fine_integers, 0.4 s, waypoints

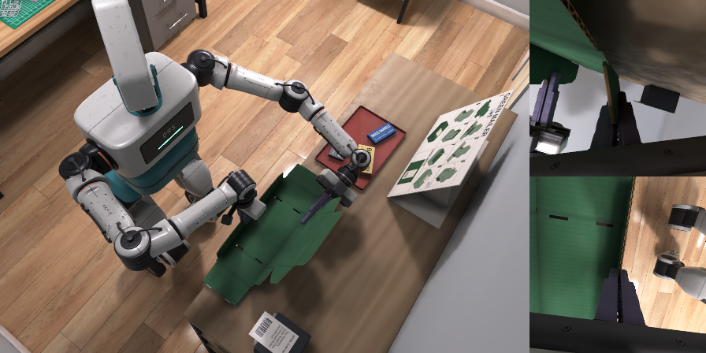R 426 -2 64, -2 6 -100, -100 -3 2, 3. L 581 105 69, -9 -95 -29, 91 4 -42, 3. Base. Camera 795 -418 1348, -28 39 -88, 79 62 2
42577,-162,6381,-22269,21688,897,262,58150,10536,6905,12163,17547,-13856,268,0,0,0

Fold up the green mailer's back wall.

45178,-409,4405,-22536,21947,113,40,58716,10164,5145,13761,14308,-10692,30,-66,3,-2
